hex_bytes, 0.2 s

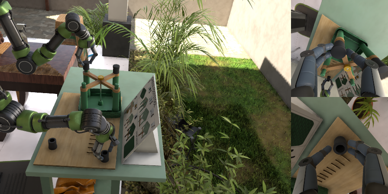R -90 898 866, 0 100 0, -67 0 -75, 41, tips 0 -29 146, 12 29 146, -12 28 147. L -254 711 1349, -2 100 -4, 88 4 47, 29, tips 0 23 144, 12 -23 146, -12 -24 146. Base. Camera 950, 6 56 83, 99 -10 0

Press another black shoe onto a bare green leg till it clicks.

8027FE804800800800BE88008348008007DA8008007CE80080980488A800800800E2D800800800800800800800800800800800800
